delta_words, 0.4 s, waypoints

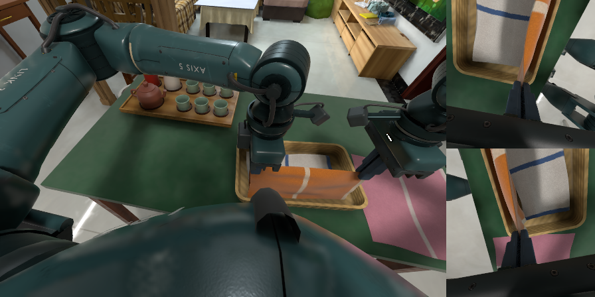R 294 327 193, 1 100 -1, 7 1 100, 3. L 69 328 207, 0 100 -1, -7 -1 -100, 3. Base. Head 12 52. Camera 456, 0 79 62, 100 0 0

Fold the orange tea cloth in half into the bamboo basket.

R right 2 down 10 away 21 tipnear 2 open 3 L right 1 down 11 away 21 tipnear 2 tipleft 1 open 2 B500500500
